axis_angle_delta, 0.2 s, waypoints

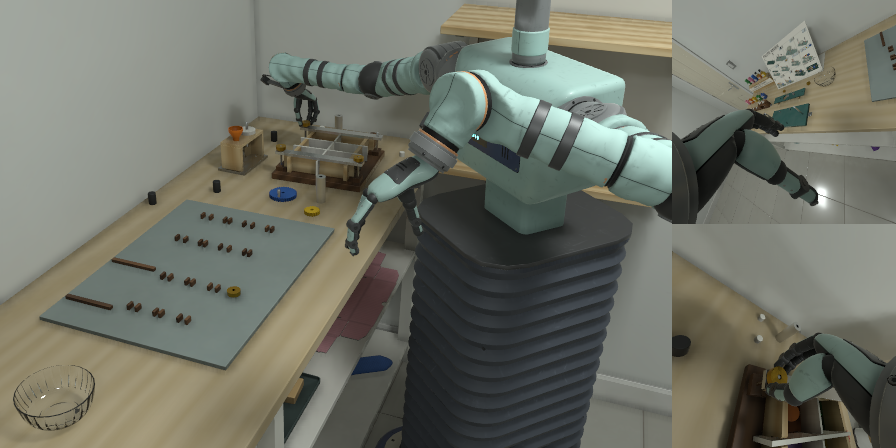R 132 -800 88, 4 3 -100, -95 -32 -4, 20, tips 13 23 104, 20 55 105, 5 56 105. L 484 314 362, 0 0 -100, -100 0 0, 81, tips 13 10 103, 18 -89 104, 3 -90 105. Base. Camera 898 1032 828, -38 -79 -48, -91 42 2

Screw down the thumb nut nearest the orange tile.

right position: 0.0 0.0 0.0; rotation: -0.05 -0.10 0.99 2.5; gripper: 0.5; thumb: 0.0 0.7 -0.2; index: -0.1 -0.3 -0.1; middle: 0.0 -0.4 -0.2
left position: 0.0 0.0 0.0; rotation: -0.91 0.41 -0.02 0.1
base: 0.0 0.0 0.0
